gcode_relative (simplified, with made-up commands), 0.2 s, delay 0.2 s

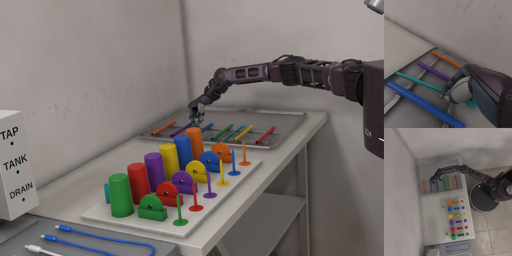R 449 -658 32, 22 23 -95, 78 -63 2, 0, tips 12 29 105, 14 43 105, 6 37 56, -8 34 51, -18 33 46. Base. Camera 772 1078 555, -17 -94 -29, -98 20 -9

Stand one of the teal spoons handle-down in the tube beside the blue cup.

G91 G1 X7.8 Y17.0 Z16.2 A-6.7 B-0.7 C4.9 S0.1
